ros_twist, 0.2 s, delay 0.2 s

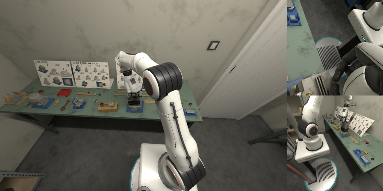R 542 259 1036, 17 13 -98, -76 -61 -21, 0, tips 25 53 154, 27 79 156, 10 63 89, -15 60 80, -31 59 73. Base. Head 3 49. Camera 19 162 1634, 65 3 -76, 5 -100 0

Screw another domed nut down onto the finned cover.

twist: {linear: {x: 0.005, y: 0.001, z: 0.000}, angular: {x: -0.02, y: 0.01, z: -0.90}}
gripper: {position: 0.000}
thumb: {thumb_x: 0.000, thumb_y: 0.000, thumb_z: 0.000}
index: {index_x: 0.000, index_y: 0.000, index_z: 0.000}
middle: {middle_x: 0.000, middle_y: 0.000, middle_z: 0.000}
ring: {ring_x: 0.000, ring_y: 0.000, ring_z: 0.000}
little: {little_x: 0.000, little_y: 0.000, little_z: 0.000}
cmd_vel: {linear: {x: 0.000, y: 0.000}, angular: {z: 0.00}}
head: {pan: 0.00, tilt: 0.00}
